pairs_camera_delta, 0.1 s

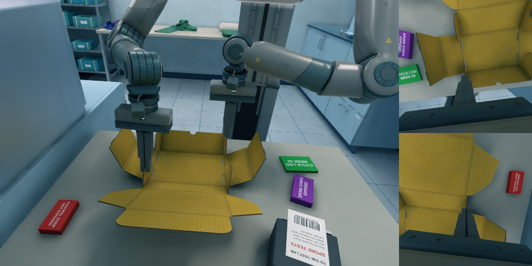R -145 89 599, -9 88 46, -99 -11 2, 2. L 89 -3 717, -4 84 55, -100 -7 2, 0. Base. Camera 488, 4 -84 -55

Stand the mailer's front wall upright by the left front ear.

R: position x=+2 y=-12 z=+16 rotation rx=-12.8 ry=-1.0 rz=-0.3 grip=-2 | L: position x=+0 y=+22 z=-15 rotation rx=+0.2 ry=+0.0 rz=-0.2 grip=+1 | base forward=+0 left=+0 turn_left=+0.0
